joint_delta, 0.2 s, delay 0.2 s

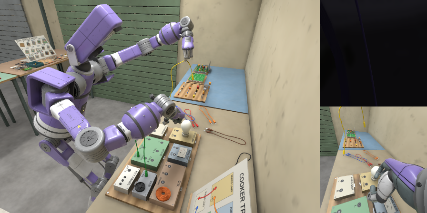R joints 100 39 -64 94 92 -65 11, 538 -36 168, -26 27 -93, 71 70 0, 14, tips 18 27 106, 17 67 107, 6 44 75, -10 40 66. L joints 136 43 -73 46 119 -102 -67, 578 283 385, 11 -6 -99, -12 99 -7, 0, tips 17 -35 106, 20 -48 107, 7 -45 63, -10 -43 56. Torso joints 400. Base. Camera 622 -775 694, -16 85 -50, 98 19 1

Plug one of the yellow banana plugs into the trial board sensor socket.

R500500500500500500500501t500500500i500500500m500500500r500500500 L504497501495498496501501t501492495i501509493m500500500r500500500
